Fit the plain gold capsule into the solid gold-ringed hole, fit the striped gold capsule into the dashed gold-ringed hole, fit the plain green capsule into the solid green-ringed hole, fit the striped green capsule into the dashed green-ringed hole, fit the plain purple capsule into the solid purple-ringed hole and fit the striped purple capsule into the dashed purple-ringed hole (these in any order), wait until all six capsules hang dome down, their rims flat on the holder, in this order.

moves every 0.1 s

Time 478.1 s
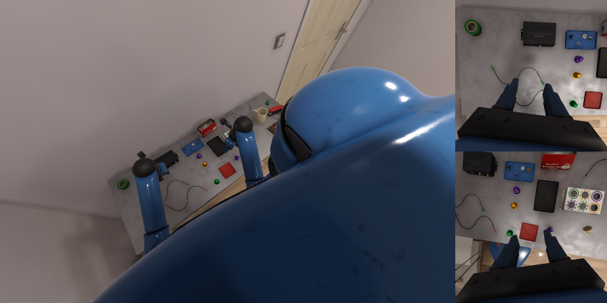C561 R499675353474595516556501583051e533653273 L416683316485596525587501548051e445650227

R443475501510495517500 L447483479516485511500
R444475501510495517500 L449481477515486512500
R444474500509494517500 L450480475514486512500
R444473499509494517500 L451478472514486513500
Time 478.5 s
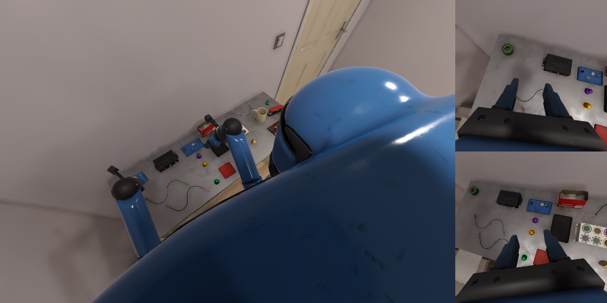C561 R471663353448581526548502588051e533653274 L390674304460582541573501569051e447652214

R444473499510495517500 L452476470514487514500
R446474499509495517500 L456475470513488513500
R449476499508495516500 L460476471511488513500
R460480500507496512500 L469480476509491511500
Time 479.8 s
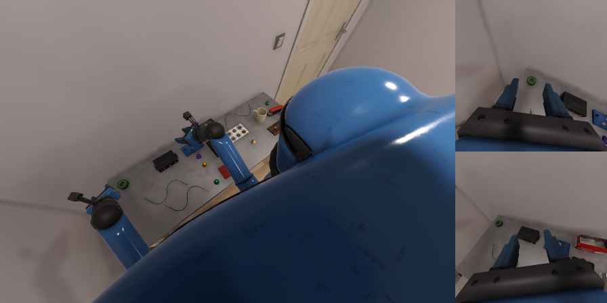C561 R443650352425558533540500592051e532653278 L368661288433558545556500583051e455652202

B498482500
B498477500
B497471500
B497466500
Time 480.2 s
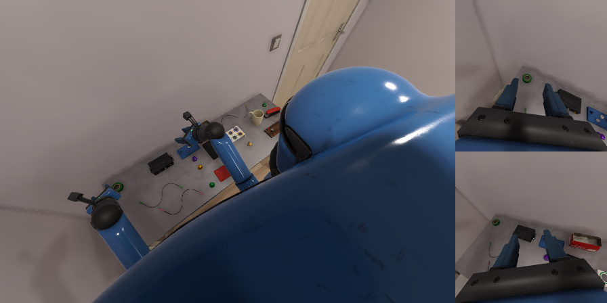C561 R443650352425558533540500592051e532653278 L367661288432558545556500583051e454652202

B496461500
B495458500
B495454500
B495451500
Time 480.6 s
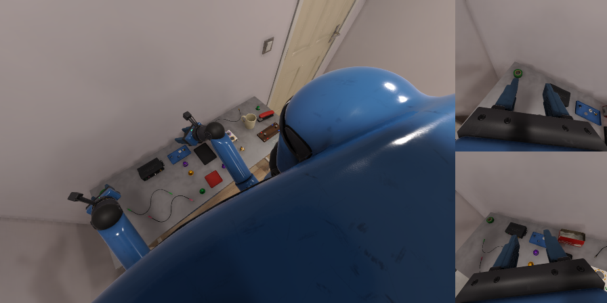C561 R443650352425558533540500592051e532653278 L368661288432558545556500583051e454652202

B495448500
L501499501 B495446500
B495444500
B494444500
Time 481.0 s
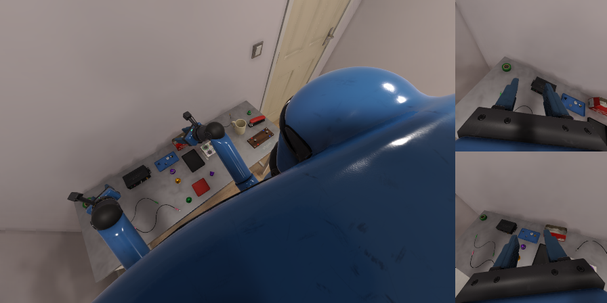C561 R443650352425557533540500592051e531653278 L367660288432558545556500583051e454652202

B494444499
B494445499
B494446500
B495448500
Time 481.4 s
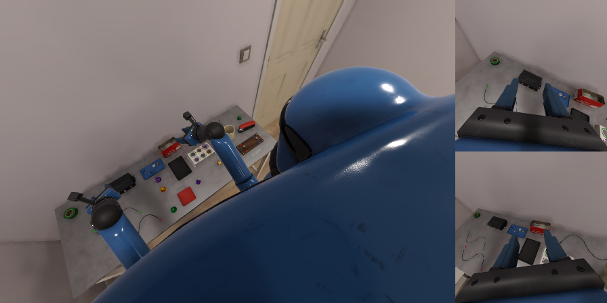C561 R443650352425557533540500592051e531653277 L367660288432558545556500583051e454652202

B495450500
B495453500
B496457500
B497462500
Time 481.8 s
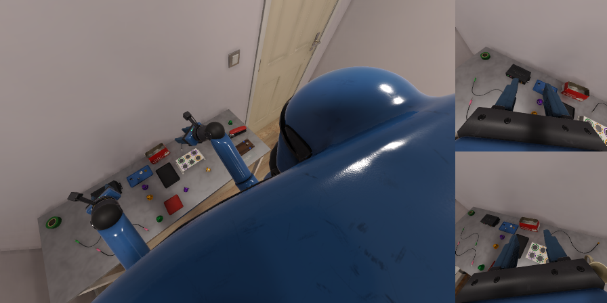C561 R443650352425557532540500592051e531653277 L367660287432558545556500583051e453652201

B497466500
B497471500
B497476500
B498482500
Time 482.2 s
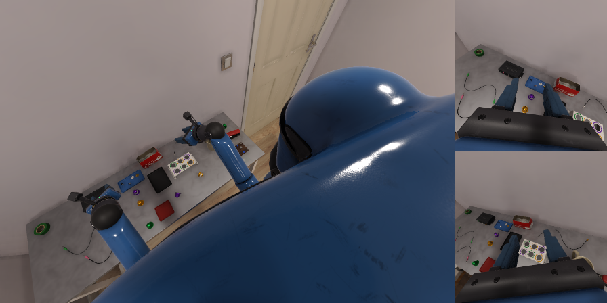C561 R443650352425557532540500592051e531653277 L367660287432558545556500583051e453652201

B499487500
B499493500
hold
hold
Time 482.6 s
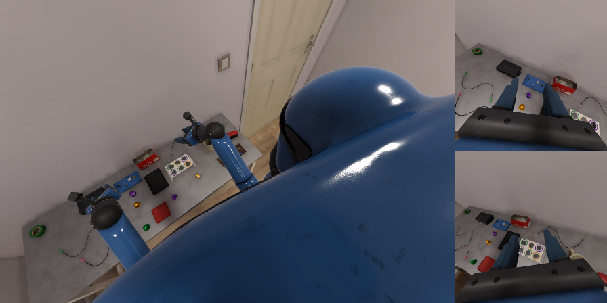C561 R443650352425557532540500592051e531653277 L367660287432558545556500583051e453652201

hold
hold
hold
hold
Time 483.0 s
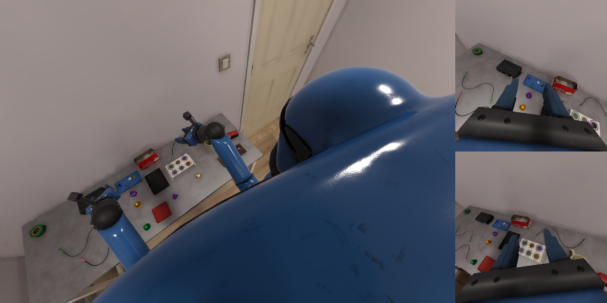C561 R443650352425557533540500592051e532653278 L367661288432558545556500583051e454652202

R501501500 L501501500
R500505500e500505500 L500505500e500505500
R499510499e500511500 L499510499e500511500
R499514499e499516501 L499514500e500516501
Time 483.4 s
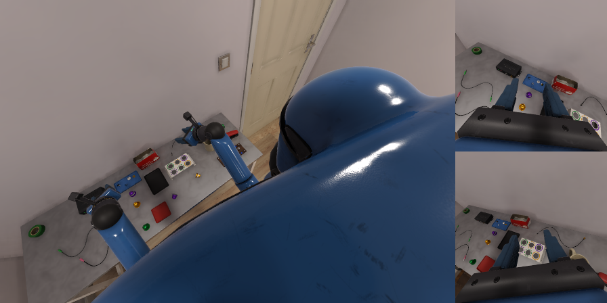C561 R443650352425557533540500592051e531653277 L367661288432558545556500583051e454652202

R500518500e500519500 L500519500e500519500
R501523501e501521499 L501524500e501521499
R501526501e502521498 L501525500e501521499
R500525500e501521498 L500524500e501520499
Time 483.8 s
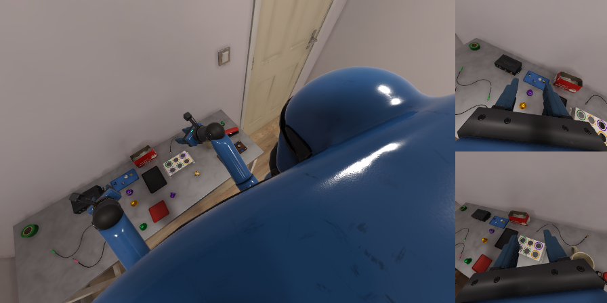C561 R443651352425557533540500592051e532653277 L367662287432558545556500583051e454652201

R500521499e501520499 L500521500e500520500
R500518499e500520500 L500519500e500520500
R500519500e500520500 L500519500e500520500
R500519500e500520501 L500518500e500520500
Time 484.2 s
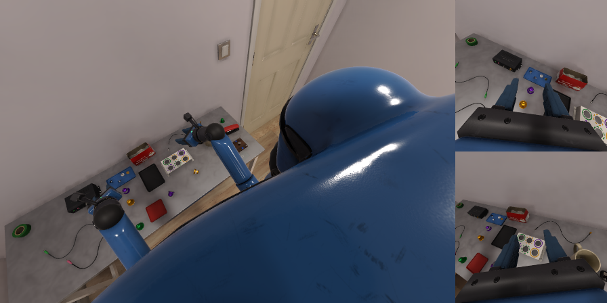C561 R443651352425557533540500592051e532653277 L367662288432558545556500583051e454652201

R500520500e500520500 L500519500e500520500
R500519500e500520500 L500519500e500520500
R500520500e500520500 L500520499e500520500
R500520500e500520500 L500521499e500520500
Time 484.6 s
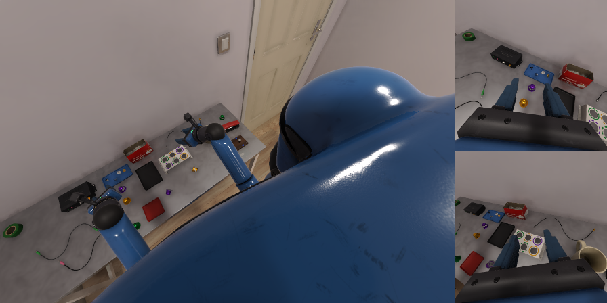C561 R443651352425557533540500592051e532653277 L367662288432558545556500583051e454652201

R500519500e500520500 L500519500e500520500
R500519500e500520500 L500519500e500520500
R500519500e500520500 L500519500e500520500
R500520500e500520500 L500520500e500520500
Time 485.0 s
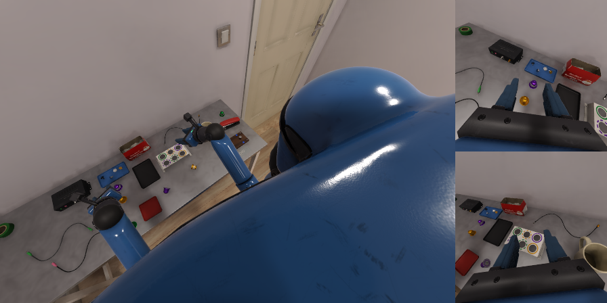C561 R443651352425557533540500592051e532653277 L367662288432558545556500583051e454652201

R500519500e500520500 L500519500e500520500
R500519500e500520500 L500519500e500520500
R500519500e500520500 L500519500e500520500
R500519500e500520500 L500519500e500520500
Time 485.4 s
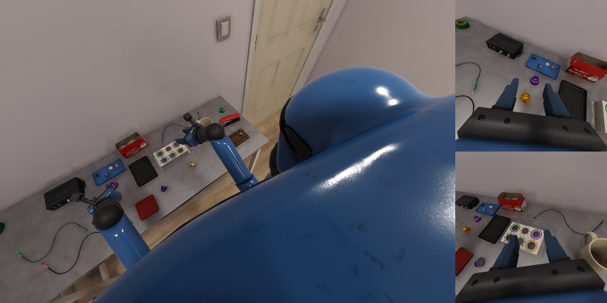C561 R443651352425557533540500592051e532653277 L367662288432558545556500583051e454652201

R501516500e499520501 L500516500e499520501
R501512500e498519502 L501512500e499519502
R500507500e499512502 L501507500e499512501
hold
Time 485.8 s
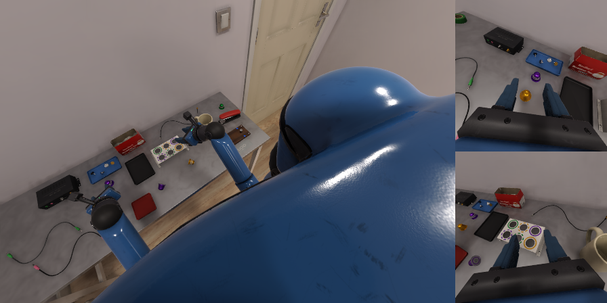C561 R443649352425557533540500592051e531653278 L368660288432558545556500583051e454652202

hold
hold
hold
L499506499
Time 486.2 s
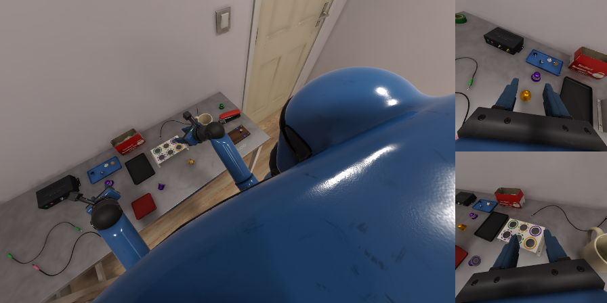C561 R443649352425557533540500592051e531653278 L367660288432558545556500583051e454652202

L499512499
L498517500
L498519500
L497522500
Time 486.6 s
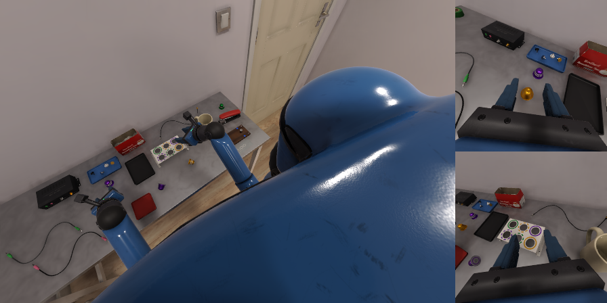C561 R443649352425557533540500592051e531653278 L366668288432558545556500583051e455652200

L495523502
L493524504
L492524505
L494519504
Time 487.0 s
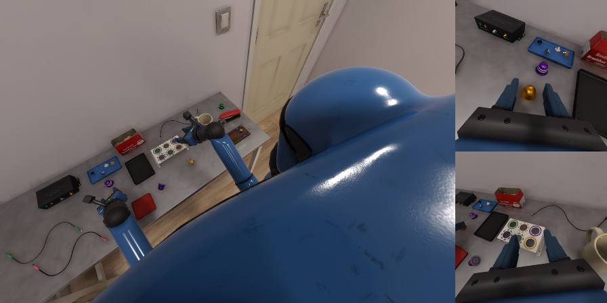C561 R443649352425557533540500592051e531653278 L363679289432558545556500583051e454652201

L496512502
L498506501
hold
hold
L500499500500500500475
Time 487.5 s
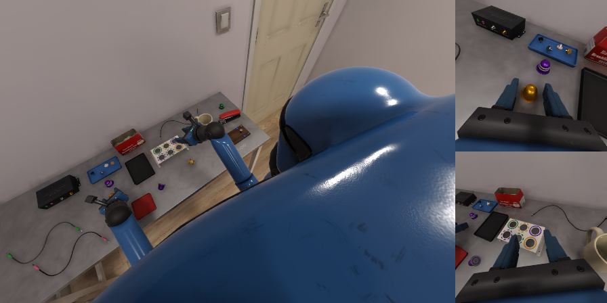C561 R443649352425557533540500592051e531653278 L363681290432558545556500583051e454652202

hold
hold
hold
hold
hold
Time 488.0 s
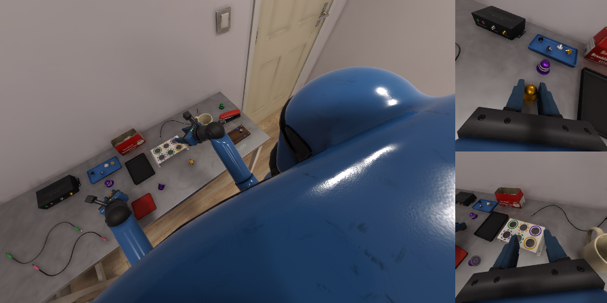C561 R443649352425557533540500592051e531653278 L363681290432558545556500583029e454652202

hold
hold
R498499497495500504500 L502488503503499498500
R496498493489500509500 L506475507507498495500
R495498490484499514500 L514467517514495488500
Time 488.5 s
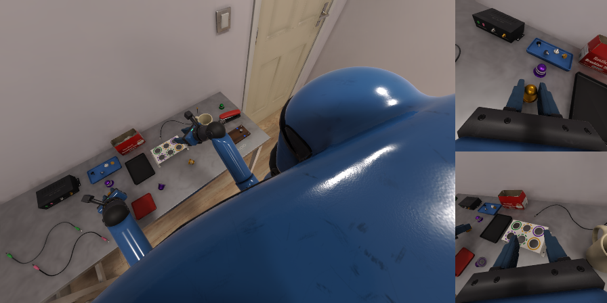C561 R442649351421555528539510591051e532653277 L364676291434558547554494584029e453652203

R494497489480499518500 L522466526522492481500
R493497488478499520500 L528470530526491476500
R492496487477499520500 L530475531526491474500
R492495487477499520500 L533479531524492473500
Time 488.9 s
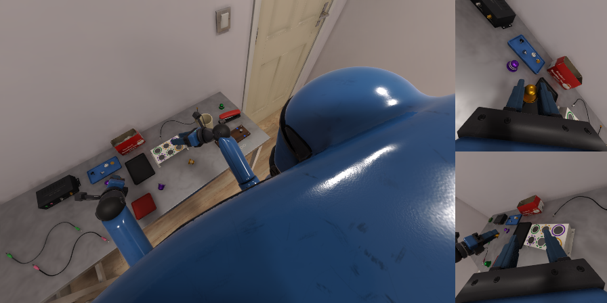C561 R439648346408536512530549582051e533653275 L375662304447559561533448579029e450653206

R492495488477499520500 L535482529523492471500
R492495488478499520500 L538482527522493469500
R491495488478499519500 L540482526520494469500
R491495488479499518500 L543484524518495467500
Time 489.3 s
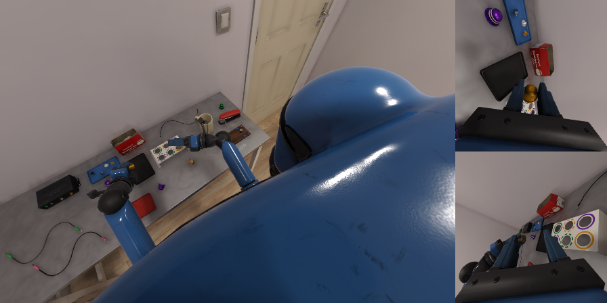C561 R435646340400510502509580560051e535652272 L392654316465557575494419558029e449653208

R490495488480499518500 L544484522517496466500
R489495488481499517500 L544484518514498467500
R488496490484499514500 L541486514511499470500
R489497492490500509500 L532489510507499477500
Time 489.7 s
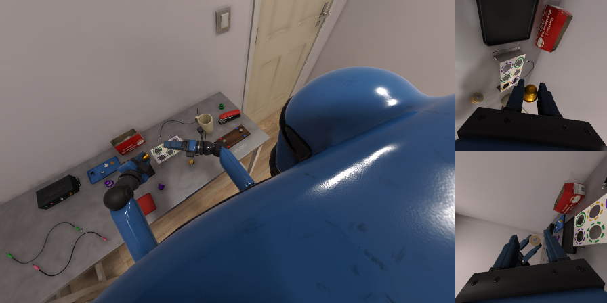C561 R431644336401488501489592537051e536652271 L408648323486552584455420541029e449653209

R491498494495500505500 L522493506504500484500
R495499496 L511497503502501492500
hold
L500500500
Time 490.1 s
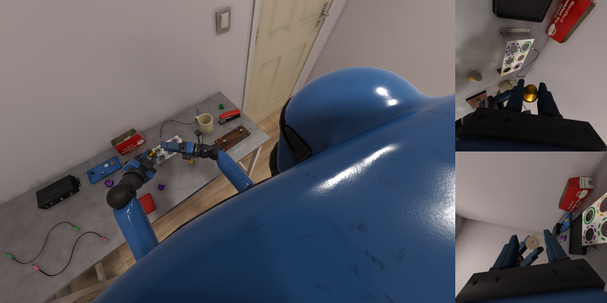C561 R428643334402481502482594530051e537652271 L416646326495549587440429537029e449653209

hold
R499500499
R494499497
R488499494
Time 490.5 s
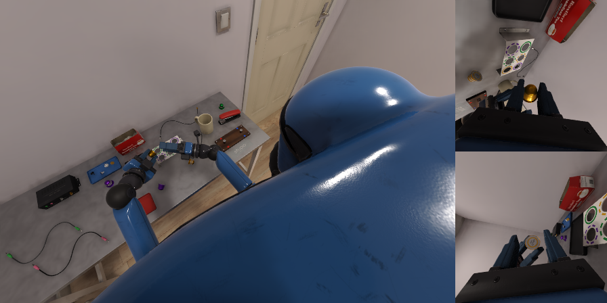C561 R426643333402481502483594530051e536652271 L416646326496549587440429537029e449653209

R485499492
R485499492
R488499494
R492499496
